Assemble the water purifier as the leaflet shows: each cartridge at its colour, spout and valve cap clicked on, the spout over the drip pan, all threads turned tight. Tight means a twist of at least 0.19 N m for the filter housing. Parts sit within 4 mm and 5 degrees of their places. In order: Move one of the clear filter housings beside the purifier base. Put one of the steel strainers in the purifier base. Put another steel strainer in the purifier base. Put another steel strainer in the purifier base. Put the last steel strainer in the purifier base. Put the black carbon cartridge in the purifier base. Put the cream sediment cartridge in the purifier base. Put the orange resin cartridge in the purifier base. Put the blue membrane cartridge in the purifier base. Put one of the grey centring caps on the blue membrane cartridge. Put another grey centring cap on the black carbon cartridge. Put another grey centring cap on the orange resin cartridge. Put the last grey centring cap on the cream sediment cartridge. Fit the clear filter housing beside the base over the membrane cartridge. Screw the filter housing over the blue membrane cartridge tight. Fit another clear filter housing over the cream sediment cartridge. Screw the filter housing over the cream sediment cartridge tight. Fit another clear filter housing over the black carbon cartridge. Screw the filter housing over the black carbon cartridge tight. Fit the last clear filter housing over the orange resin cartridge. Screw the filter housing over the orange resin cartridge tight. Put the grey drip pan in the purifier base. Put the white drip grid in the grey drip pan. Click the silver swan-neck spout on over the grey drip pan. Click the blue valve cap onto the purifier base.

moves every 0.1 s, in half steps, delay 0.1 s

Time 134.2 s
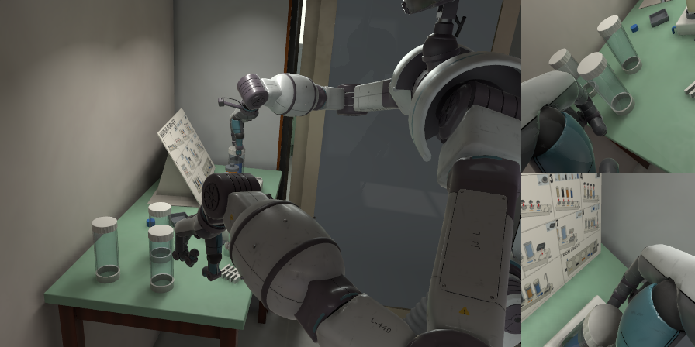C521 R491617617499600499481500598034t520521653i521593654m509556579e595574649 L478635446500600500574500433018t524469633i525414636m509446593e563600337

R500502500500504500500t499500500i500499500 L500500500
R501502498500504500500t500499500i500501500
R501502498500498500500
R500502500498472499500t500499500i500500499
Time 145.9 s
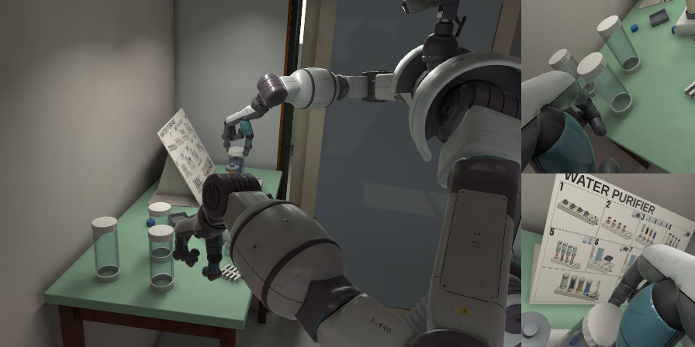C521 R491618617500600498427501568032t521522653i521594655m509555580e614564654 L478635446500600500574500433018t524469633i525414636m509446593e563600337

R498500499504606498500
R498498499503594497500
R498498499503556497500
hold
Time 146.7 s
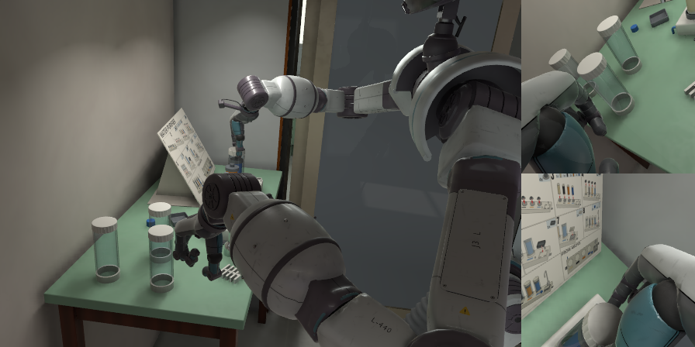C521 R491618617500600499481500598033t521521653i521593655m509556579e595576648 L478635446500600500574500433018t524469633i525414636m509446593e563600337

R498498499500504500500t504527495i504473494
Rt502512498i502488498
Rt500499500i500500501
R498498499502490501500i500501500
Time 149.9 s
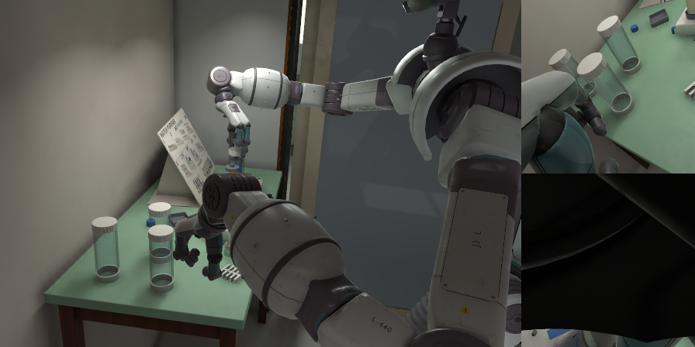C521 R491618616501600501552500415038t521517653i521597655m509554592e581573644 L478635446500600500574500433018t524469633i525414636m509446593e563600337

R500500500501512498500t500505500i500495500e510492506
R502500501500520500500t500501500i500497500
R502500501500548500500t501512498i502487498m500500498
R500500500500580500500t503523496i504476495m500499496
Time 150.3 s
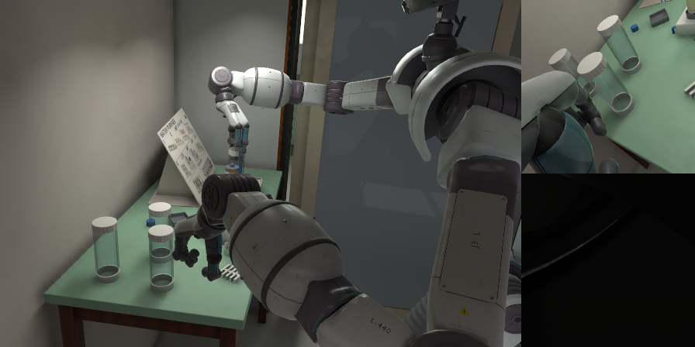C521 R491618616502600502536501407035t520519653i521595655m509554592e585572646 L478635445500600500574500433018t524469633i525414636m509446593e563600337

R502500501499600502500t503530493i504471493
R502500501499604502500m500500496e610468535
R502500501499606502500t504531493i504471493m500500496
R502498501499606504500m500500496
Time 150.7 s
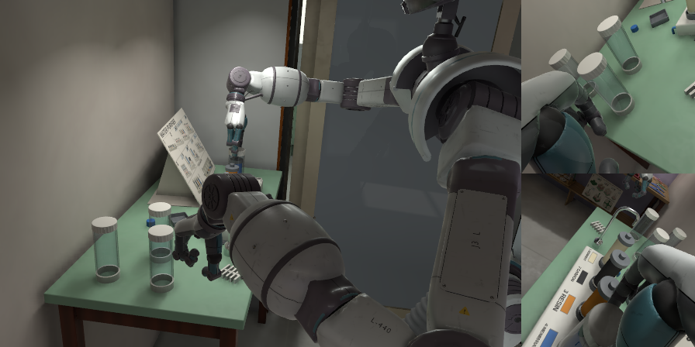C521 R491618616504600501466502406032t520521653i522594654m509554587e604567653 L478635446500600500574500433018t524469633i525414636m509446593e563601337

R502498501499598504500m500500496
R502498501499588504500
R502498501500580503500m500500496
R503498500500576503500
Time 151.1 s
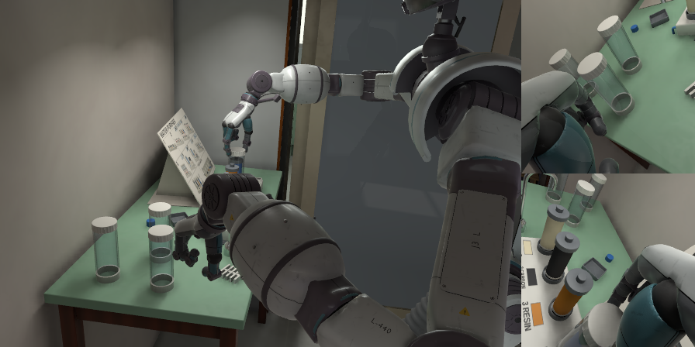C521 R491618617503600499416502446032t520521653i522594654m509554582e620559656 L478635446500600500574500433018t524469633i525414636m509446593e563600337

R503498500500572503500
R501498498500570503500m500501498
R501498498502572501500
R501498498502572501500
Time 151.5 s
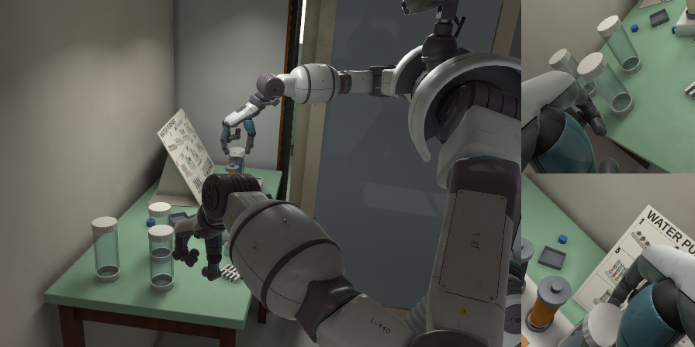C521 R491618617502600498400501494033t520521653i522594654m509555579e625556656 L478635446500600500574500433018t524469633i525414636m509446593e563600337

R501498498502574501500
R501500498502584501500t505530494m500501499
R500500500503592500500
R500500500503598500500
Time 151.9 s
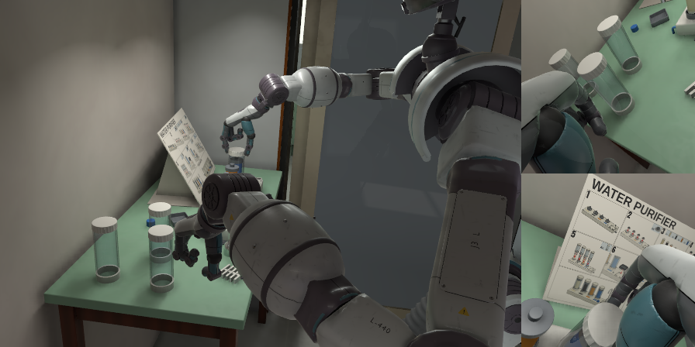C521 R491618617500600497413501550033t521521653i522594654m509556578e619561655 L478635446500600500574500433018t524469633i525414636m509446593e563601337

R500500497501604498500e405566478
R498500499501606498500
R498498499503602497500
R500498497504568495500
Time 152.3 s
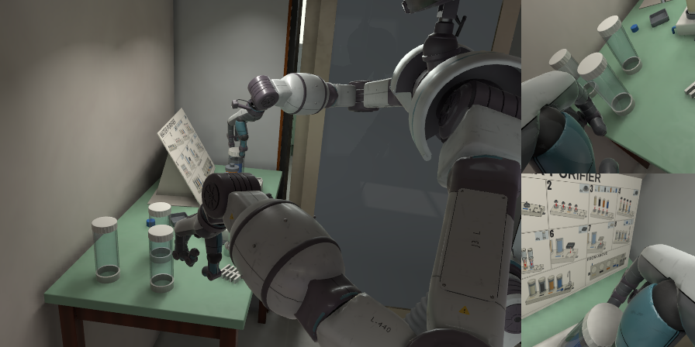C521 R491618617498600497468502595034t521521653i522593654m509556578e601574650 L478635446500600499574500433018t524469633i525414636m509446593e563600337

R498498499505530497500
hold
hold
R500498500501504498500t505525495i503476495
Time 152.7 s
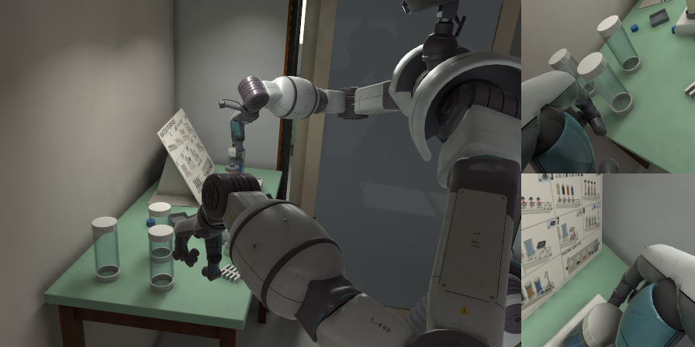C521 R491618617498600499481501598033t521521653i522593654m509556578e596577648 L478634446500600500574500433018t524469633i525414636m509446593e563600337

R500498500501506498500t501509499i501491499
R498498499500502500500t499500500i500501500
R498498499500490500500t499499500
R500500500500452500500
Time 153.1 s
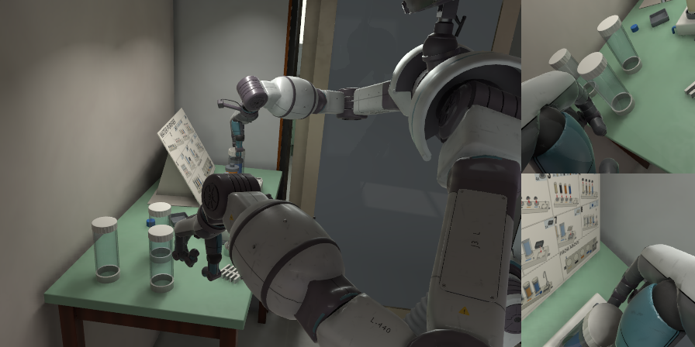C521 R491618617499600499480501598036t521519653i522596655m509556578e596577648 L478635446500600500574500433018t524469633i525414636m509446593e563600337

R500500500500414500500t500499500i501500500e587440534
R503500500500394500500t500498500i500502500
R504498501499392502500t499497500i500503500
R502498501497398503500
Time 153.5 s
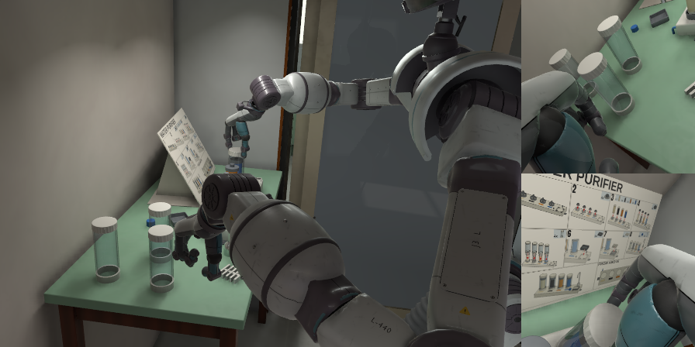C521 R491619617502600500424501565039t521517653i522598655m509556578e613565654 L478634446500600500574500433018t524469633i525414636m509446593e563600337

R500498500495404503500t500498500m500500501
R500500500495412503500t501500500m500499506
R499500502497422503500t501501500m500499507
R499498502497428503500m500500507
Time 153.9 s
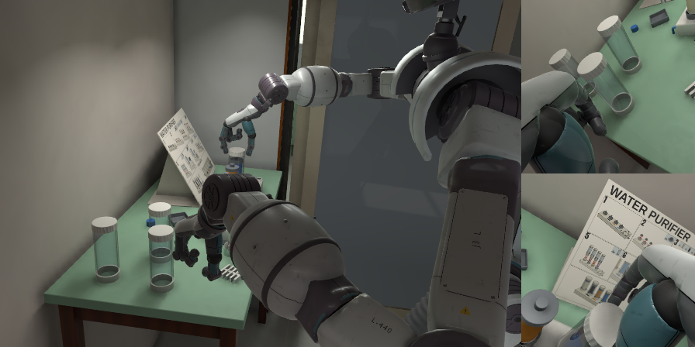C521 R491619616502600500400502508040t521516653i522599655m509555583e624557656 L478635445500600500574500433018t524469633i525414636m509446593e563600337

R499498502496430502500m500500507
R499500502496430502500t500501500i499500500m500500507
R499500502497430500500
R500500500498426499500m500500503e467518498
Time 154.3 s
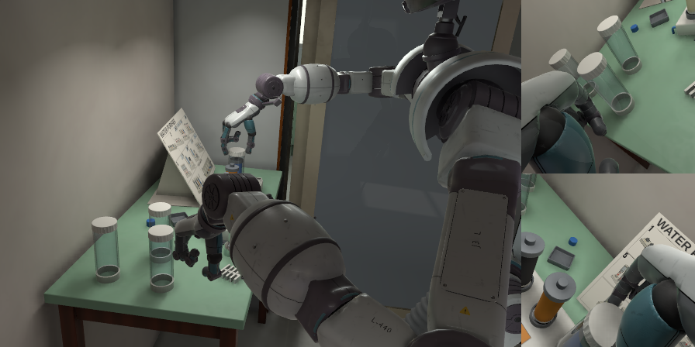C521 R491618617501600500409501459039t521517653i521599654m509555591e623557656 L478635446500600500574500433018t524469633i525414636m509446593e563600337

R500500500498422499500
R498500499498418499500
R498500499498408499500
R498502499500398497500
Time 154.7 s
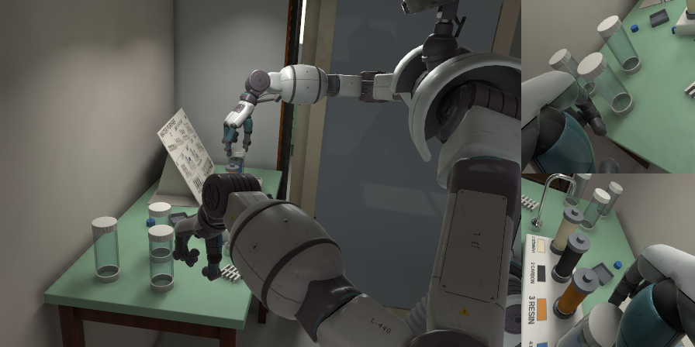C521 R491618617500600501447501415039t521517653i521599654m509555592e612564654 L478634446500600500574500433018t524469633i525414636m509446593e563600337

R498502499500392497500
R500500497500390497500e380536467
R500498497501390496500
R500498497502392494500
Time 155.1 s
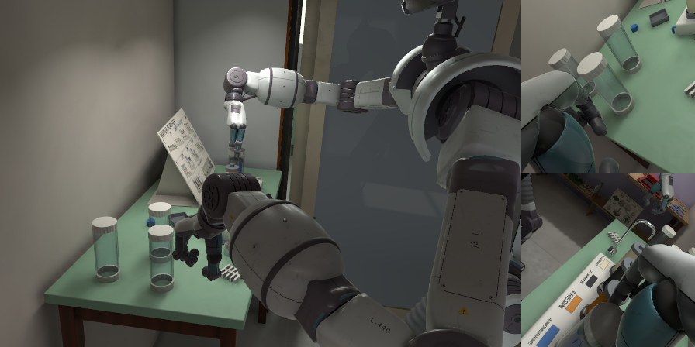C521 R491618617499600500521501402039t521517653i521599654m509555593e591572648 L478635446500600499574500433018t524469633i525414636m509446593e563600337

R500500497502424494500
R498500499501466496500
R502498501503492497500
hold
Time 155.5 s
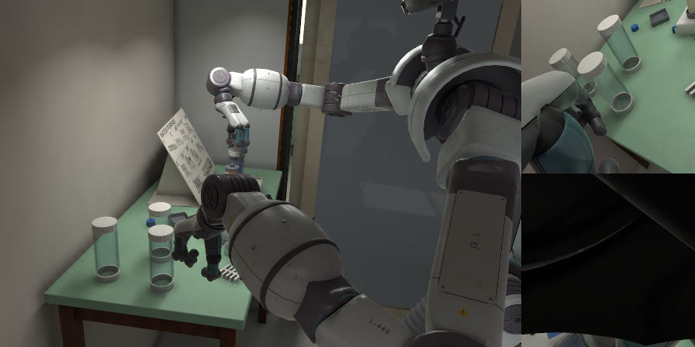C521 R491618616501600501552500415039t521517653i521599654m509555593e581574644 L478635445500600500574500433018t524469633i525414636m509446593e563600337

Rt500501500i500499500
R498502499500504500500t500504500i500495500e502490504
R498502499500506500500t500505500e505484507
R500500500500514500500t500499500i501495500e512486508
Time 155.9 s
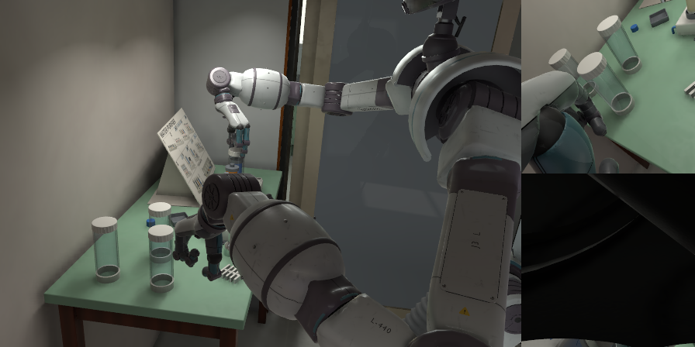C521 R491618616501600501551501414036t521519653i521596655m509555593e581572645 L478635445500600500574500433018t524469633i525414636m509446593e563600337

R503498500500522500500t500503500
R500500500500550500500t501515498i502486498m500500497
R499500502500580500500t503527495i503476495m500499496
R500500503499600502500t503531494i503473494
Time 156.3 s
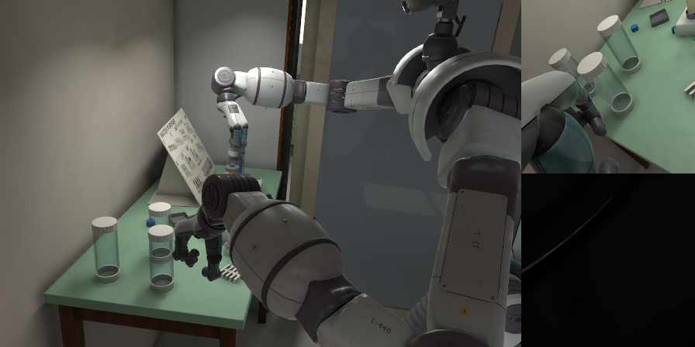C521 R491619616503600502519502402033t521520653i522593654m509555590e589571648 L478635445500600500574500433018t524469633i525414636m509446593e563600337

R502500501500606503500t504531493i504471493m500500496e610466535
R502500501500606503500m500500496
R502500501499606504500m500500496
R502500501499598504500m500500496
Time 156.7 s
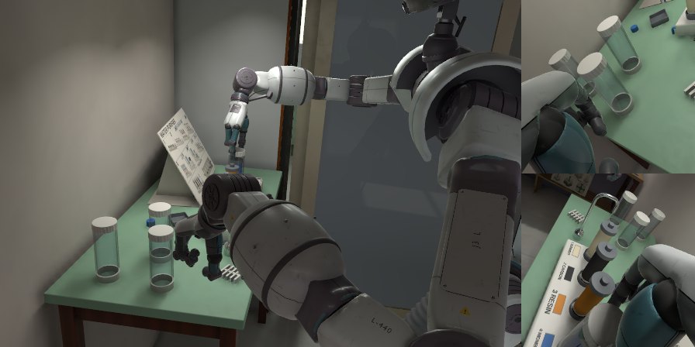C521 R491619616503600501447503415032t521521653i522593654m509554585e610564654 L478635446500600500574500433018t524469633i525414636m509446593e563600337

R502500501499586504500
R502500501500580503500m500500496
R502500501500576503500
R503500500500572503500m500501497
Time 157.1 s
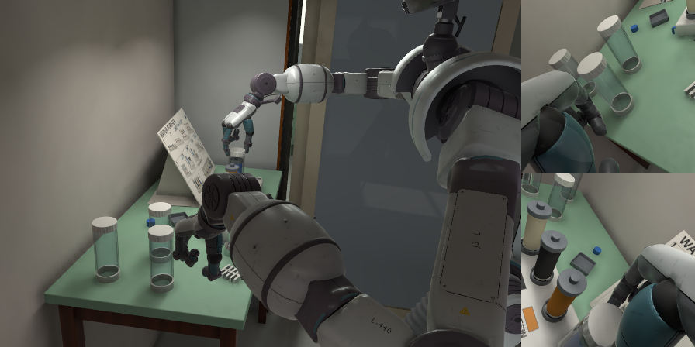C521 R491619617503600499409502459032t521521653i522593654m509554581e622557656 L478635446500600500574500433018t524469633i525414636m509446593e563600337

R503500500500570503500
R501500498502570501500
R500500500502572501500e494494500
R500500500502576501500
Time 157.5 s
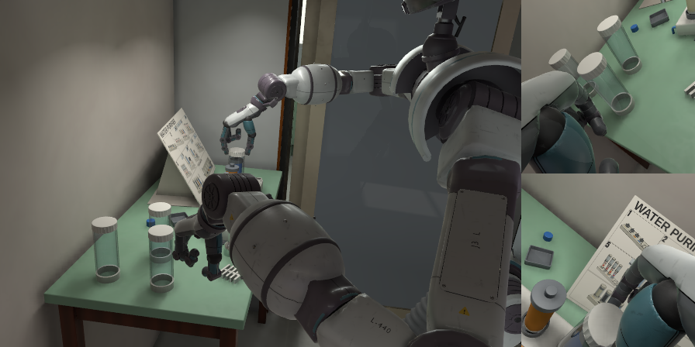C521 R491619617501600498400501508032t521522653i522594654m509555579e624555656 L478635446500600500574500433018t524469633i525414636m509446593e563600337

R503500500502582501500
R501500498501588498500
R500500500501596498500
R500500500503602500500
